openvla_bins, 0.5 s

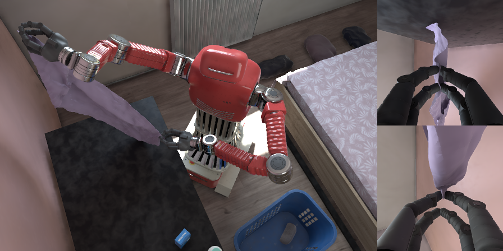R -533 -312 1108, -85 -53 5, -52 82 -23, 0, tips 18 -1 147, 18 13 147, -18 5 149, -18 -5 149. L -121 60 1608, -93 -12 35, -28 85 -45, 0, tips 19 1 147, 18 -9 147, -18 -5 147, -18 5 147. Camera 2355, 2 -47 -88

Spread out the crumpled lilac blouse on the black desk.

88 136 151 105 115 103 0 128 128 128 128 128 128 128 128 128 128 128 128 135 159 96 109 120 119 1 128 128 128 128 128 128 128 128 128 128 128 128
